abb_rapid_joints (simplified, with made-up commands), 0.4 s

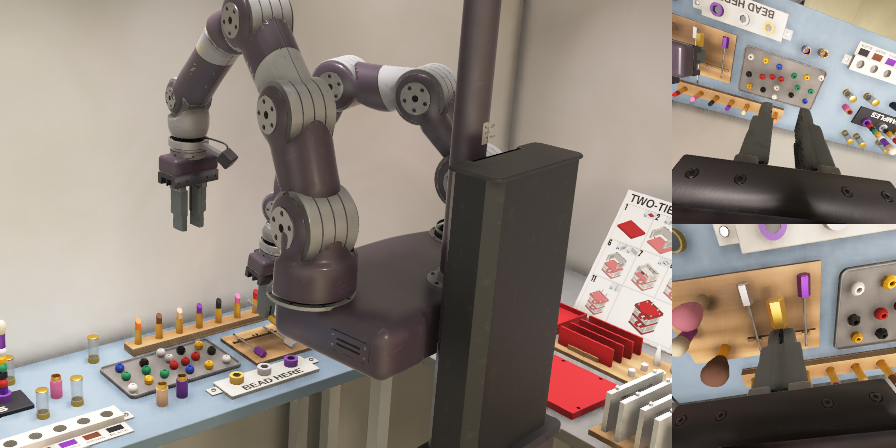R joints -15 36 43 84 0 8 20, 449 -86 85, 14 4 -99, 8 100 5, 3. L joints -12 21 12 100 0 47 11, 448 107 311, 0 0 -100, 1 100 0, 26. Torso joints 809. Base. Camera -882 1168 902, 64 -69 -33, -72 -69 5
T_ROB_R: MoveAbsJ [-14.9,36.3,42.8,84.1,-0.3,8.4,19.7], v10, fine, tool0;
T_ROB_R: g_MoveTo 2.7;
T_ROB_L: MoveAbsJ [-11.9,21.2,11.8,99.9,0.1,47.0,11.1], v10, fine, tool0;
T_ROB_L: g_MoveTo 26.1;
Set_torso [809.2];
Set_base [0.0,0.0,0.0];

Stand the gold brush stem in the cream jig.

T_ROB_R: MoveAbsJ [-17.8,21.2,51.5,92.4,0.9,-8.3,12.8], v200, fine, tool0;
T_ROB_R: g_MoveTo 0.5;
T_ROB_L: MoveAbsJ [-11.9,21.3,11.8,99.9,0.1,47.0,11.1], v10, fine, tool0;
